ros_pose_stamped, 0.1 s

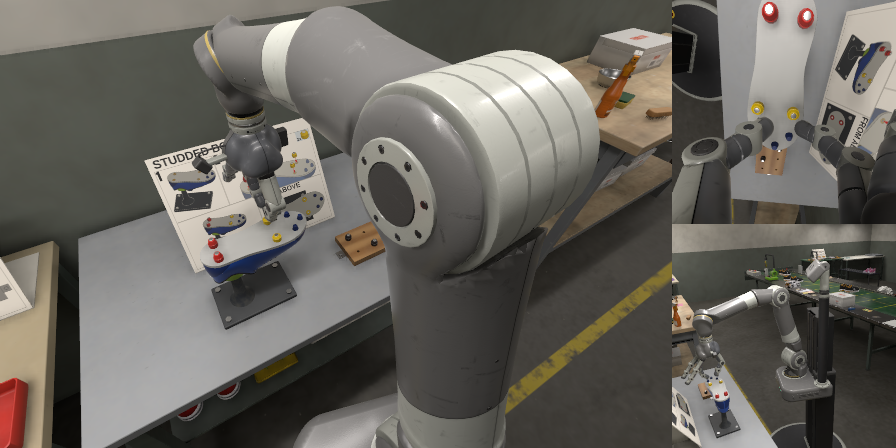R 518 160 254, 0 0 -100, 94 35 0, 24, tips 0 -24 176, 30 121 160, 0 23 178, -30 124 157. Base. Head -14 46. Camera 18 137 694, 68 -17 -72, -24 -97 0
pose: {position: {x: 0.5179, y: 0.1596, z: 0.2545}, orientation: {x: -0.569, y: -0.823, z: 0.001, w: 0.001}}
gripper: {position: 0.0238}
thumb: {thumb_x: 0.0000, thumb_y: -0.0243, thumb_z: 0.1756}
index: {index_x: 0.0303, index_y: 0.1212, index_z: 0.1601}
middle: {middle_x: 0.0000, middle_y: 0.0228, middle_z: 0.1777}
ring: {ring_x: -0.0303, ring_y: 0.1241, ring_z: 0.1572}
base: {forward: 0.0000, left: 0.0000, turn_left: 0.000}
head: {pan: -0.245, tilt: 0.800}

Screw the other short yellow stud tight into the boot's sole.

pose: {position: {x: 0.5245, y: 0.1611, z: 0.2494}, orientation: {x: -0.385, y: -0.923, z: 0.001, w: 0.001}}
gripper: {position: 0.0240}
thumb: {thumb_x: 0.0000, thumb_y: -0.0237, thumb_z: 0.1755}
index: {index_x: 0.0303, index_y: 0.1256, index_z: 0.1559}
middle: {middle_x: 0.0000, middle_y: 0.0229, middle_z: 0.1776}
ring: {ring_x: -0.0303, ring_y: 0.1242, ring_z: 0.1570}
